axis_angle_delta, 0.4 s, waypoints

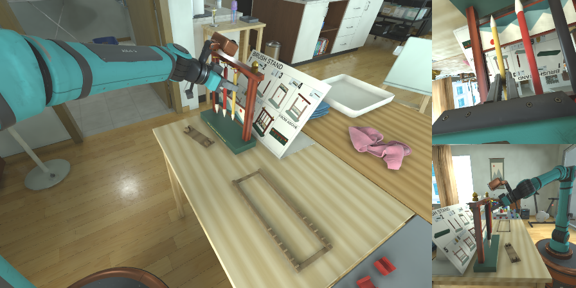R 805 86 239, 76 -41 -50, 47 88 0, 11. Camera 250 -283 571, 58 47 -67, 62 -78 -1

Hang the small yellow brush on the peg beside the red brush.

position: 0.0 -0.1 -0.1; rotation: 0.23 0.97 0.10 0.4; gripper: 4.4
